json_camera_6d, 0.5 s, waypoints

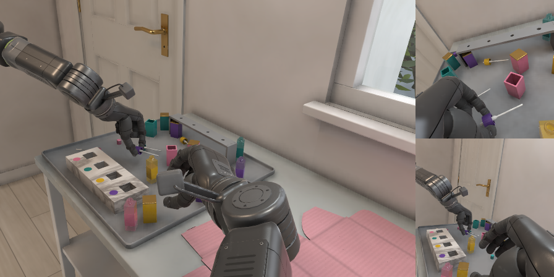R -56 75 551, -58 40 71, 13 -82 56, 36, tips 15 21 124, 21 72 125, 4 72 125, -12 73 122, -28 75 109. L -179 26 875, 18 92 34, -39 38 -84, 5, tips 15 -34 124, 15 -62 125, 7 -45 63, -10 -43 56, -22 -42 51. Base. Camera 472, 5 -90 -44
{"right": {"position": [-0.056, 0.075, 0.551], "rotation": [-0.807, -0.411, -0.424, 0.126, -0.821, 0.556], "gripper": 0.036, "thumb": [0.015, 0.021, 0.124], "index": [0.021, 0.072, 0.125], "middle": [0.004, 0.072, 0.125], "ring": [-0.012, 0.073, 0.122], "little": [-0.028, 0.075, 0.109]}, "left": {"position": [-0.179, 0.026, 0.875], "rotation": [0.902, -0.018, -0.432, -0.393, 0.384, -0.835], "gripper": 0.005, "thumb": [0.015, -0.034, 0.124], "index": [0.015, -0.062, 0.125], "middle": [0.007, -0.045, 0.063], "ring": [-0.010, -0.043, 0.056], "little": [-0.022, -0.042, 0.051]}, "base": [0.000, 0.000, 0.000]}

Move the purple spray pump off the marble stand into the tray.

{"right": {"position": [-0.056, 0.075, 0.551], "rotation": [-0.807, -0.410, -0.425, 0.125, -0.822, 0.556], "gripper": 0.037, "thumb": [0.015, 0.021, 0.125], "index": [0.021, 0.072, 0.126], "middle": [0.004, 0.072, 0.125], "ring": [-0.012, 0.073, 0.122], "little": [-0.027, 0.075, 0.109]}, "left": {"position": [-0.182, 0.039, 0.888], "rotation": [0.887, -0.002, -0.461, -0.425, 0.384, -0.820], "gripper": 0.000, "thumb": [0.017, -0.050, 0.118], "index": [0.018, -0.046, 0.120], "middle": [0.007, -0.045, 0.063], "ring": [-0.010, -0.044, 0.055], "little": [-0.021, -0.041, 0.052]}, "base": [0.000, 0.000, 0.000]}
